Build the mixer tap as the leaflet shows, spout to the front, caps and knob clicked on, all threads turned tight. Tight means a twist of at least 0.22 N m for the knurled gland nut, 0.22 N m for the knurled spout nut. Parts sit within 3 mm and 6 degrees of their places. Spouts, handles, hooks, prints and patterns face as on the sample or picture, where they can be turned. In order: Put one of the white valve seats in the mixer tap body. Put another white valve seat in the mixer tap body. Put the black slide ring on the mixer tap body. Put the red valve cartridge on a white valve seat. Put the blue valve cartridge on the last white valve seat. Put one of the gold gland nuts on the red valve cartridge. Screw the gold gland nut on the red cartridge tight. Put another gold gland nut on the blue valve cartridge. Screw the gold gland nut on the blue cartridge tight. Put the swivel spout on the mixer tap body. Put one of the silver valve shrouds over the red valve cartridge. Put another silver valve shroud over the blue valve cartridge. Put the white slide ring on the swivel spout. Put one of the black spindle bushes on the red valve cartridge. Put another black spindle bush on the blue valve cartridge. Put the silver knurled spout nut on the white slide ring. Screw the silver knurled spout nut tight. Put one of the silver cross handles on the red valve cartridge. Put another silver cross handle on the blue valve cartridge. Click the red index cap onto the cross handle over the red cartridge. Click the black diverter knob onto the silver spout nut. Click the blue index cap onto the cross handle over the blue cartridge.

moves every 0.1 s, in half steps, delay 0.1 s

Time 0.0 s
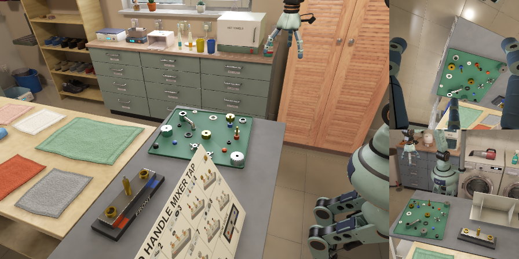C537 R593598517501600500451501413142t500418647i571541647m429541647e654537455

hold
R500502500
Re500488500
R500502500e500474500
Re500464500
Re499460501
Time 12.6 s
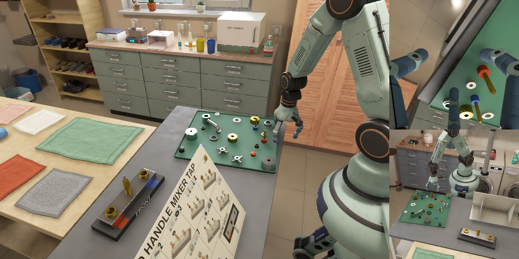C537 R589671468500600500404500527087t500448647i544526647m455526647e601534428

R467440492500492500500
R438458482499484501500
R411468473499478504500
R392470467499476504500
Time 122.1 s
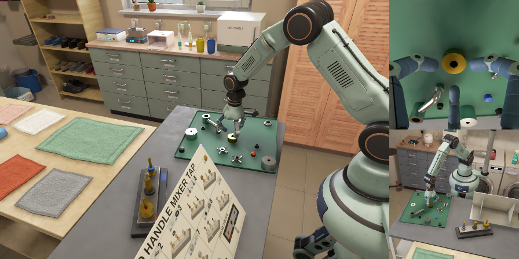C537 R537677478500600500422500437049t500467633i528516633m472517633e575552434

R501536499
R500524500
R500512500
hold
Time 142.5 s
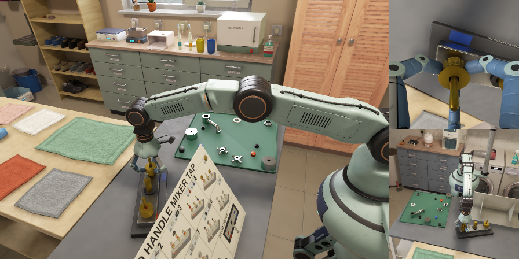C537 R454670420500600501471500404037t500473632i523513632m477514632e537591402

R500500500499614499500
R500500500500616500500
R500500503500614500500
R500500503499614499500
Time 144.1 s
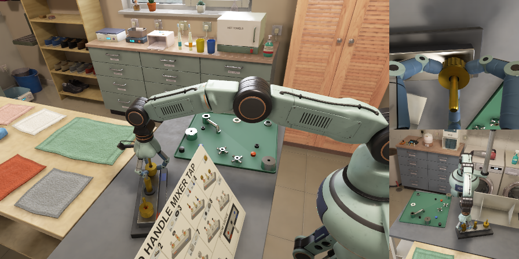C537 R454671420500600500568500573037t500473632i523513632m477514632e537592403

R501502501500614500500
R503500500500606500500
R501500499499566499500
hold
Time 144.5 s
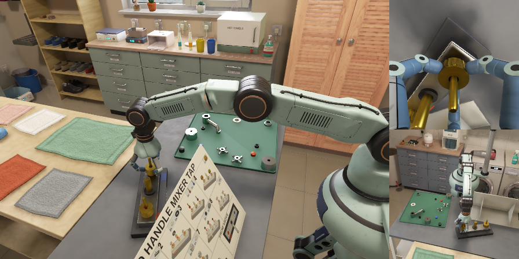C537 R454671420499600500600501503037t500473632i522513632m477513632e537591403

Rt500512494i485493492m514490492
Rt500509495i488494494m511492494
Rt500507497i491496496m509494496
Rt500503499i497498499m503498499
R500500500500494500500t500499500i501500500m500501500
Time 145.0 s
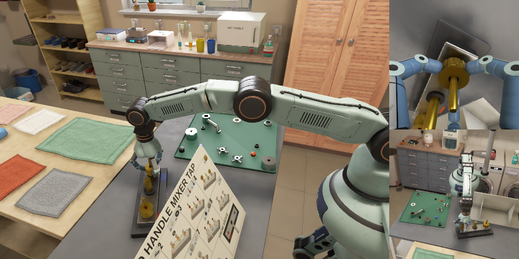C537 R454671420500600500600500499038t500473632i523513632m476513632e537591403

R500502500500482500500t500497500i502501500m498502500
R500502500500464500500t500497500i502501500m498502500
R500500500501430501500
R500500500501400501500m499500500
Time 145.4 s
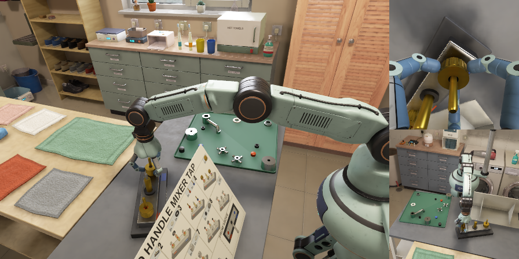C537 R454671420500600500595500530044t500469633i525514632m474515633e537591403

R500500500500388500500i501501500
R500500500500386500500i501501500
R499498501501384501500
R500498500501384501500
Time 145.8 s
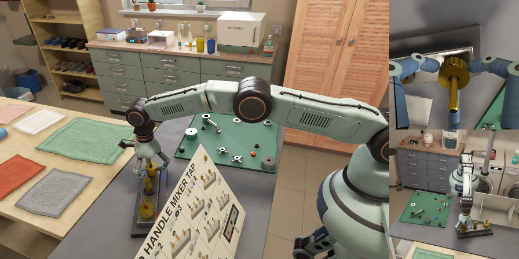C537 R454671420500600500550500587045t500469633i526515633m474515633e537592403

R500500500500384500500i501500500
R500500500500384500500
R501500501500384500500
R500500500500384500500
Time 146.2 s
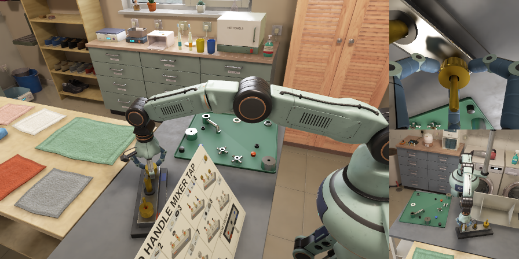C537 R454671420500600500465500594046t500469633i527515633m474515633e537592402

R500500500500384500500
R500500500499384501500
R500500500499382501500
R500500500501384501500
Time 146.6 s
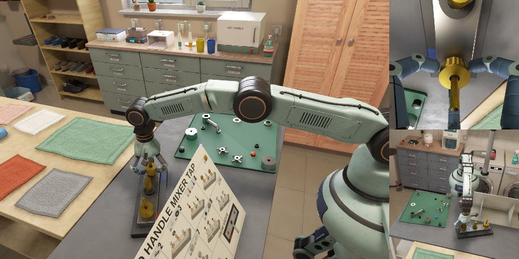C537 R454671420500600500405500532046t500469633i527515633m474515633e537592403

R500500500501386501500
R500500500500384500500
R500500500500384500500
R500500500501386501500
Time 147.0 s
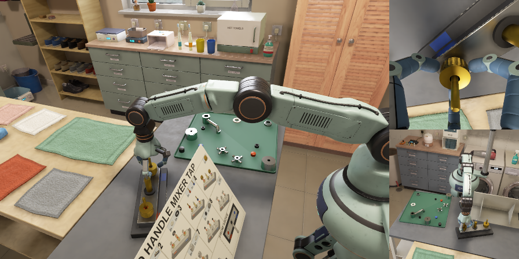C537 R454671420500600500416500446046t500469633i527515633m474515633e537592403

R500500500501386501500
R500500500500384500500
R500500500500384500500
R500500500501384501500
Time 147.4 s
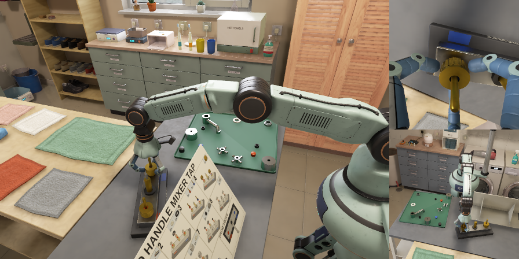C537 R454671420500600500487500401046t500469633i527515633m474515633e537592403

R500498500501386501500
R500500500500386500500
R500500500500384500500
R500500500501392501500
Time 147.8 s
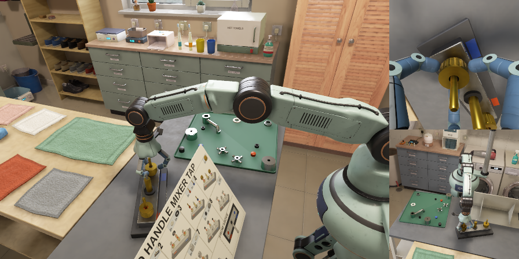C537 R454671420500600500568500427046t500469633i527515633m474515633e537592403

R500498500500434503500
R500500500500478500500
hold
R500502500500500500500
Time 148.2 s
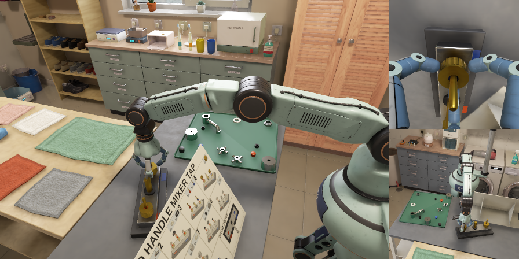C537 R454670420500600500592500460046t500469633i527515633m474515633e537591403

hold
hold
R500500500500502500500t500504500i496498500m504498500
R500500500500504500500
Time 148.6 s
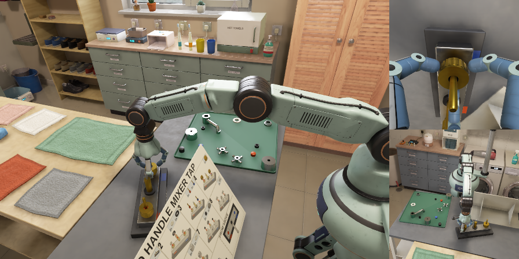C537 R454671420500600500591500459045t500470633i526515633m474515633e537591402

R500500500500506500500t500503500i496498500m504498500
R500500500500510500500t500501500i496498500m499500500
R500500500500526500500t500504498i496498497m505497497
R500500500500544500500t500511495i487493492m514491492
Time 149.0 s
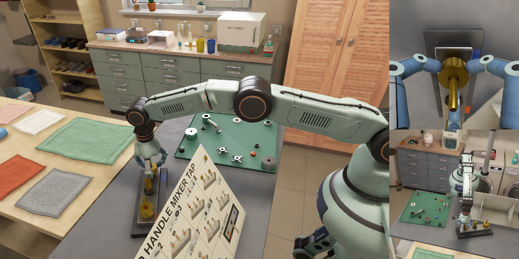C537 R454670420500600500588500453041t500471633i524513633m475515633e537591402

R500500500499572499500t500513493i484491490m517489489
R500500500499600499500t500512494i485492491
R500500500500614500500t500513494i484492491m516489490
R500498500500614500500t500514493i482491489m518487488
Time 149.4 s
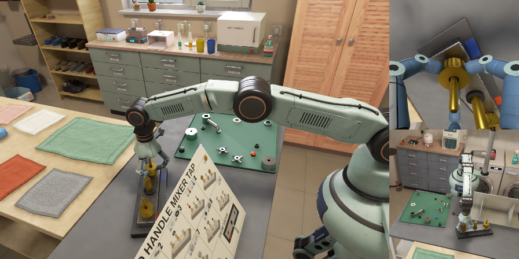C537 R454671420500600500535500406037t500473632i523513632m477515632e537591402

R500500500499614499500t500516492i480490487m520486486
R500500500499616499500t500516491i479489486m521485485
R499500501499616499500
R499500501499614499500
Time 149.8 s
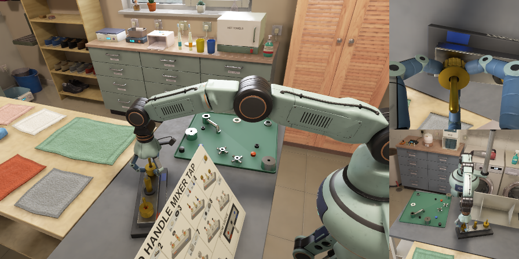C537 R454671420500600500451500413037t500473632i523513632m477515632e537591402

R499500501499616499500
R500500503499616499500
R500500503499614501500
R500500503499614501500
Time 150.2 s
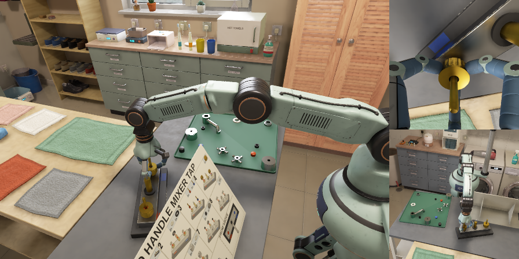C537 R454671420500600501402500481037t500473632i523512632m477515632e537591402

R500500503499616499500
R500500503499616499500
R500500503500616500500
R501500501499614501500
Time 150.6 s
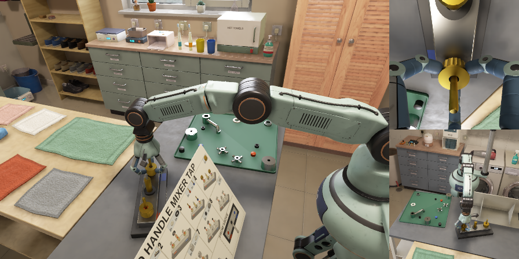C537 R454671420501600500422500563037t500473632i523512632m477515632e537592402

R501500501499614501500
R503500503499614499500
R501500501499616499500i478490486m520484485
R501502501500616500500
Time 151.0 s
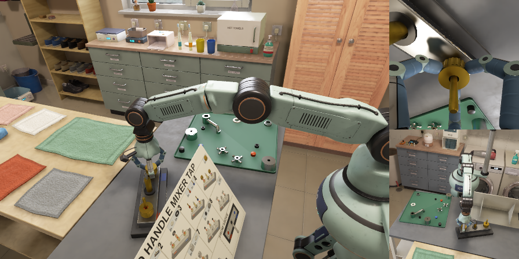C537 R454671420500600500498500600037t500473633i523512632m477515632e537593403

R501502501500614500500
R503502500500614500500
R503502500500614500500
R503502500499614499500
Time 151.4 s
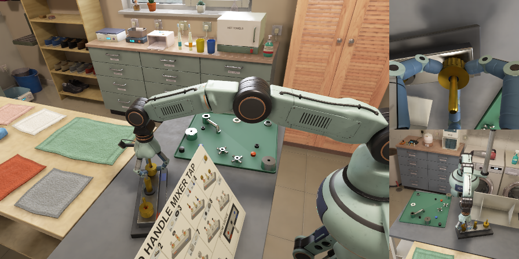C537 R454671420500600500567500574037t500473633i522512632m477514632e537592403

R503502500499614499500
R501502499501608499500
R501502499501568499500
hold
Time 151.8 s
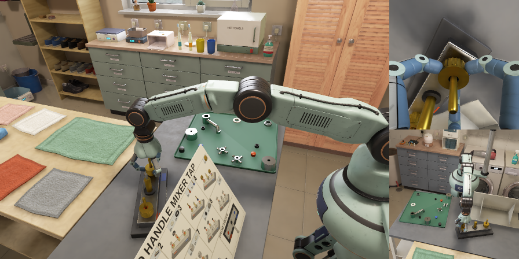C537 R454671420500600500600500501037t500473633i523512632m477514632e537592402

hold
hold
Rt500509496i488495494m511491494
R500502500500496500500t500501500i499500500m501500500
R500502500500482500500t500498500i502501500m498501500
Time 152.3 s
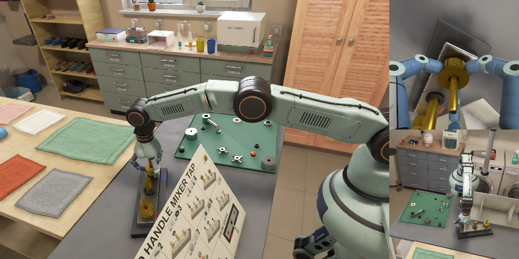C537 R454671420500600500600500500037t500473633i523512632m477514632e537591402

R500500500500466500500t500496500i503502500m497502500
R500502500500434500500
R500500500500404500500
R500498500500390500500i502501500
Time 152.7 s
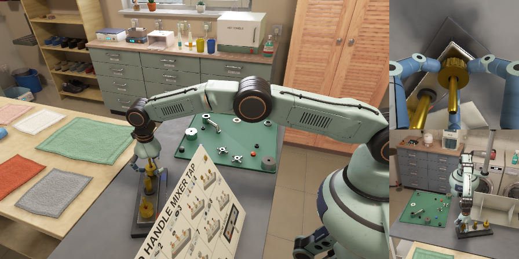C537 R454671420500600500592500538044t500469633i525514632m474516633e537592403

R500498500501388501500m499500500
R500498500501388501500
R500498500500388500500m499499500
R500500500500388500500
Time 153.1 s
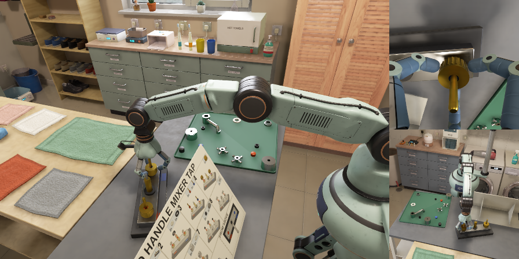C537 R454671420500600500532500595046t500469633i527515632m473516633e537592402

R500500500500398500500
R500500500500436500500
hold
hold
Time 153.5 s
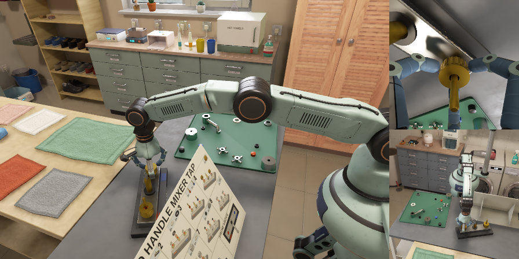C537 R454671420500600500474500597046t500469633i527515632m473515633e537592402

R500500500500500500500
hold
Rt500504500i496498500m505498500
R500500500500502500500
R500500500500504500500i496498500m504497500
R500500500500506500500i499500500m500499500
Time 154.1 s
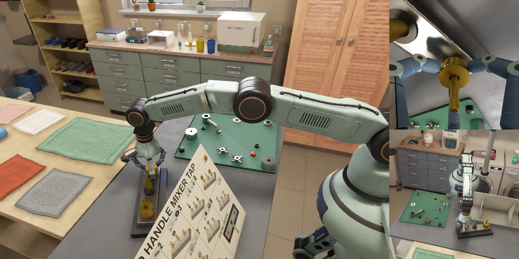C537 R454671420500600500474500596041t500472633i525514633m476514633e537592402

R500500500500512500500t500507497i491495495m508495495
R500500500500526500500t500513493i483491489m517490489
R500500500500542500500t500518490i477488484m522487484
R499500501500568500500
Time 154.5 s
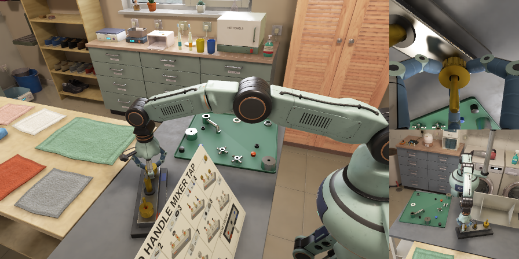C537 R454671420500600500484500599038t500473632i525513632m478514632e537592402

R499500501500584500500i477489486m518487486
R499500501500558500500i477490486
Ri475492486m516484487
hold
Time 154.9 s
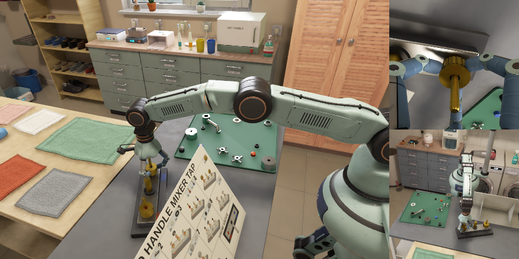C537 R454671420500600500532500595038t500473633i526509632m481517631e537592403

hold
Rt500509496i487496494m509491494
Rt500500499i499500500m501500500
Rt500498500i502501500m498501500
Rt500496500i503503501m496502500
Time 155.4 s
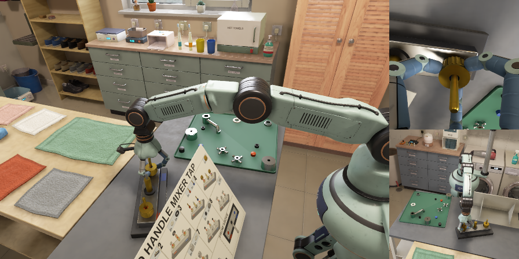C537 R454671420500600500532500595039t500472633i527509632m480518632e537592403

Rt500497500
R500500500500502500500i502501500
Ri500501500m498500500
Ri499503500m497498501
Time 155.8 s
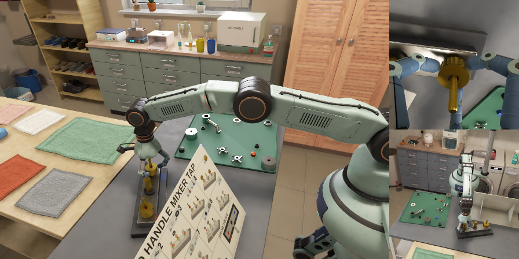C537 R454671420500600500533500594046t500469633i529511633m477519632e537592403

R500490500i499504500m497498501
R500470500i499503500m497498500
R500446500i499502500
R500424500
